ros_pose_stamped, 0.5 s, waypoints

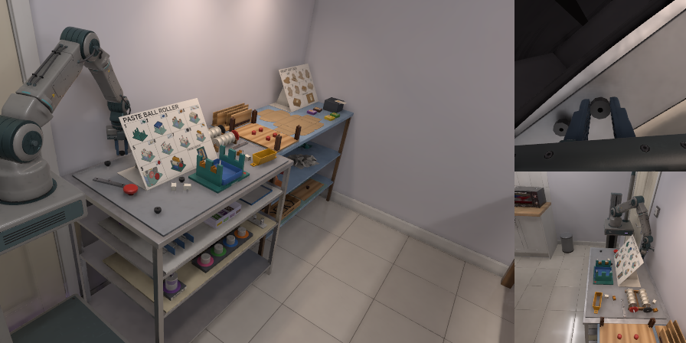R 555 245 52, 0 0 -100, 84 -54 0, 24. Base. Camera -294 -1007 804, 74 47 -48, 58 -81 12
pose: {position: {x: 0.5550, y: 0.2453, z: 0.0520}, orientation: {x: 0.876, y: 0.481, z: 0.001, w: 0.001}}
gripper: {position: 0.0243}
base: {forward: 0.0000, left: 0.0000, turn_left: 0.000}

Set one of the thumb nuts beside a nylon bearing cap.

pose: {position: {x: 0.4114, y: 0.2133, z: 0.1264}, orientation: {x: 0.877, y: 0.481, z: 0.001, w: 0.001}}
gripper: {position: 0.0010}
base: {forward: 0.0002, left: 0.0000, turn_left: 0.000}
